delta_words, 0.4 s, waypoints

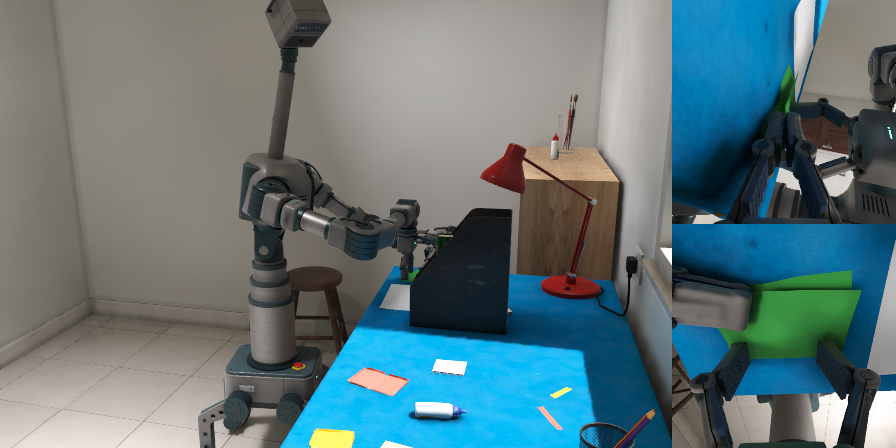R 217 685 1985, 0 100 1, -30 1 -95, 73. L 276 677 2005, -56 27 -78, -17 -96 -21, 2. Base. Camera 693, -1 25 97, 100 2 0

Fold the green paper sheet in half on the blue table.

R left 1 down 6 near 5 tipaway 0 open 14 L down 4 tipaway 1 open 11 B500500500
